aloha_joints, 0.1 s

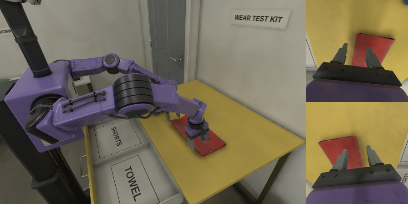R joints 118 32 28 82 -43 -54 -49, 597 -301 916, 13 0 -99, -99 0 -13, 56. L joints 97 -13 52 45 -41 -75 -17, 598 -71 915, 13 0 -99, 99 0 13, 56. Torso joints 799. Base. Camera 223 -724 1502, 31 79 -53, 91 -41 -8
[1.689, -0.235, 0.913, 0.791, -0.719, -1.311, -0.291, 0.60, 2.063, 0.563, 0.483, 1.437, -0.745, -0.936, -0.862, 0.60, 0.799, 0.000, 0.000, 0.000]

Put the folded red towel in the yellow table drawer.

[1.678, -0.242, 0.914, 0.769, -0.715, -1.319, -0.301, 0.60, 2.054, 0.559, 0.488, 1.424, -0.740, -0.941, -0.867, 0.60, 0.799, 0.002, 0.000, 0.001]
